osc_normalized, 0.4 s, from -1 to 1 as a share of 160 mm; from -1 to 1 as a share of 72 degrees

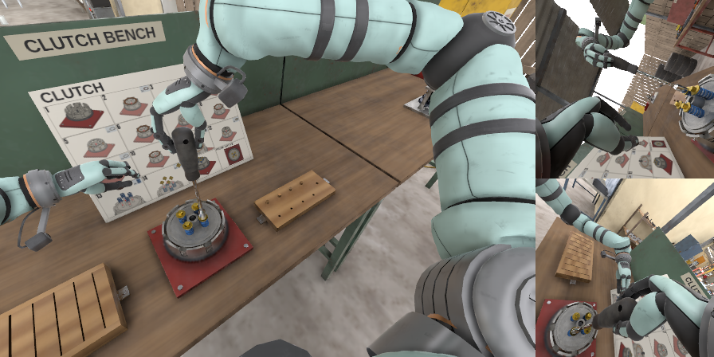R 441 -78 315, 0 0 -100, 52 85 0, 24, tips 5 20 104, 20 55 105, 7 57 105. L 539 31 196, 32 -65 -69, 10 75 -65, 5, tips 13 -27 105, 13 -52 106, 6 -37 62. Base. Head -29 41. Camera 117 -41 551, 60 -37 -71, -48 -87 5

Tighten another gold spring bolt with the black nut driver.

[0.000, 0.000, 0.000, 0.000, 0.000, 0.000, 0.32, -0.138, -0.226, 0.094, 0.017, 0.110, 0.036, 0.017, 0.128, 0.052, 0.000, 0.000, 0.000, 0.000, 0.000, 0.000, 0.88, 0.000, 0.000, 0.000, 0.000, 0.000, 0.000, 0.000, 0.000, 0.000, 0.000, 0.000, 0.000, 0.000, 0.000]
